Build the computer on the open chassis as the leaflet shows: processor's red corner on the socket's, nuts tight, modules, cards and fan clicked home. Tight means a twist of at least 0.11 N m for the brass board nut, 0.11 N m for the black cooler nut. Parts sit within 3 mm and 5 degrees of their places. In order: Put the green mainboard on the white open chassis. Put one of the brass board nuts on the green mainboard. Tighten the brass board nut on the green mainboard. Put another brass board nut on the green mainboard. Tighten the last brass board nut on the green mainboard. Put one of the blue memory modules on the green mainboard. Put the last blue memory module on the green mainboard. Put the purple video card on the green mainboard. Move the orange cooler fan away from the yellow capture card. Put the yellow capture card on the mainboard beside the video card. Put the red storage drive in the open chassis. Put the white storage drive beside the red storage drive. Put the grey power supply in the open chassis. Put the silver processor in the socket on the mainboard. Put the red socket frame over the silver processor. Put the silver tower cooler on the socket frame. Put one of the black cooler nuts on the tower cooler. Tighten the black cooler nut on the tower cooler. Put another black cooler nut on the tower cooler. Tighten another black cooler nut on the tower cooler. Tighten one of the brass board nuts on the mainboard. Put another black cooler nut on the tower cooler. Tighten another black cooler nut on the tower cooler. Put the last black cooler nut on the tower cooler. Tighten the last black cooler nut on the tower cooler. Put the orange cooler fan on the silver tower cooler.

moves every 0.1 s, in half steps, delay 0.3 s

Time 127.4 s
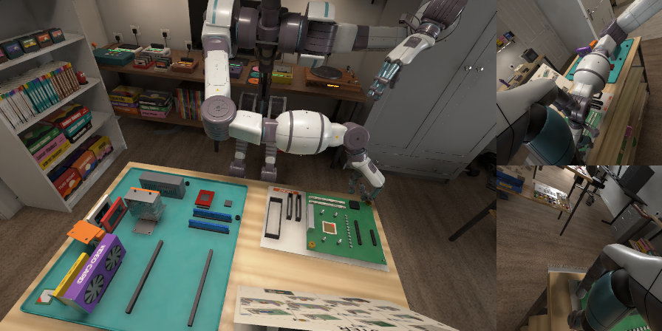C542 R620665393496600504577506436013t521533654i523580654m509554593e485606416 L624579437500600500575500567119t521512652i534373655m509371655e694564544

R509500474e512490498
R498500473e500490497
R489500475i499502501e490494498
R479502478
R473502483
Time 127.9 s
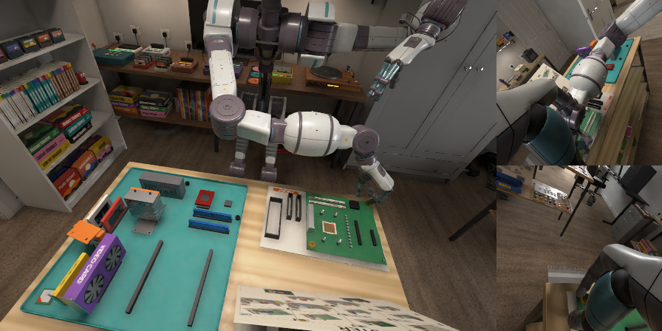C542 R625665389495600504577506437014t521534654i523582655m509554593e492604416 L624579437500600500575500567119t521512652i534373655m509371655e694564545

R470500492i500496499
R470500502i501493499
R469502513i501491498
R475500526i501491498
R491500536i501492498
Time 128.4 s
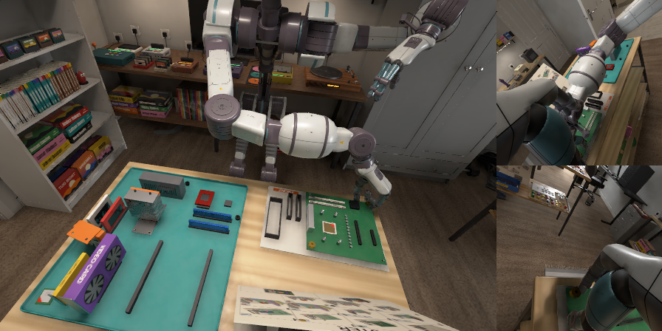C542 R620665385496600504577506436018t521534654i522589656m509554593e488604416 L624579436500600500575500567119t521512652i534373655m509371655e694564544

R510500536e506500501
R524500529i500502501
R531500516
R533502499
R528500484
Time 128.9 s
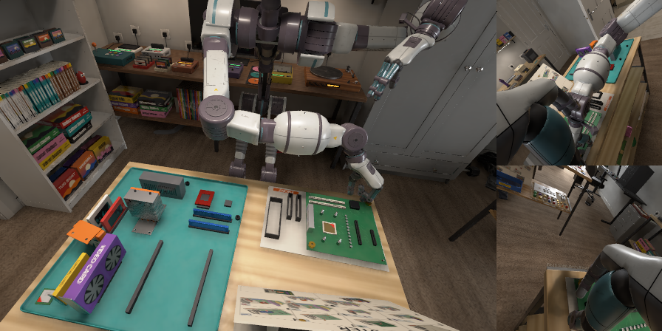C542 R618665392496600504577505436013t521533654i523579654m509554593e483606416 L624579437500600500575500567119t521512652i534373655m509371655e694564545

R518500477
R508500475i499501500
R497500474
R488500476i499502500
R481500477
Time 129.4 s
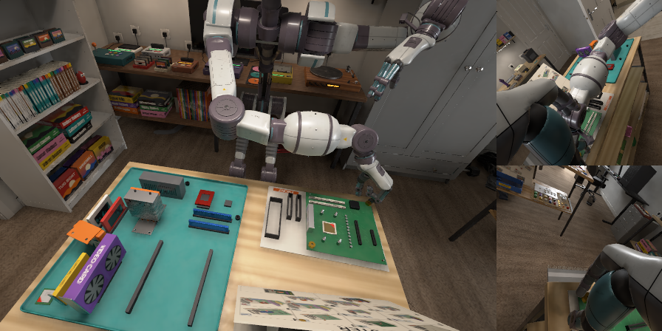C542 R625665390495600504577506437014t521533654i524581655m509554593e491605416 L624579437500600500575500567119t521512652i534373655m509371655e694564544

R475502482e476494494
R470502492
R469500503i500494499
R469500516i500492499
R475500526i501491498
